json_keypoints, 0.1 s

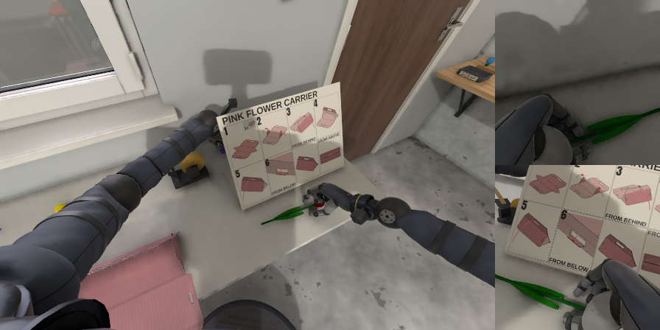R 471 -137 779, -5 51 -86, 85 47 23, 14, tips 16 27 124, 15 67 125, 6 44 74, -10 40 66, -22 39 60. L 709 147 776, 8 -54 -83, -73 -60 32, 4, tips 15 -32 124, 16 -59 124, 7 -43 74, -10 -40 65, -21 -39 59. Base. Head 8 50. Camera 125 10 1364, 64 9 -77, 14 -99 0
{"right": {"points": [477.1, -198.3, 881.8, 456.2, -145.2, 774.9, 484.9, -129.3, 782.5], "thumb": [16.4, 26.8, 124.0], "index": [15.4, 67.5, 125.3], "middle": [6.3, 43.6, 74.3], "ring": [-9.9, 40.0, 65.8], "little": [-21.6, 38.8, 59.6]}, "left": {"points": [699.5, 212.1, 876.3, 700.5, 139.6, 779.9, 717.6, 153.9, 772.3], "thumb": [15.4, -32.5, 123.7], "index": [15.9, -59.0, 123.9], "middle": [6.5, -43.1, 73.6], "ring": [-9.9, -40.1, 65.4], "little": [-21.2, -39.3, 59.2]}, "base": [0.0, 0.0, 0.000], "head": [0.140, 0.873]}

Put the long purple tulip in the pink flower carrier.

{"right": {"points": [477.0, -197.4, 878.3, 457.9, -143.3, 771.9, 482.9, -129.4, 778.5], "thumb": [15.5, 29.3, 124.1], "index": [15.4, 63.5, 125.3], "middle": [6.3, 43.5, 74.3], "ring": [-10.0, 40.0, 66.2], "little": [-21.2, 38.9, 60.0]}, "left": {"points": [700.5, 212.9, 874.8, 702.6, 141.6, 777.8, 717.1, 153.7, 771.3], "thumb": [15.9, -42.4, 121.1], "index": [16.5, -53.0, 122.3], "middle": [6.5, -43.5, 71.0], "ring": [-9.9, -40.6, 62.8], "little": [-21.2, -39.3, 56.8]}, "base": [0.2, 0.0, 0.000]}
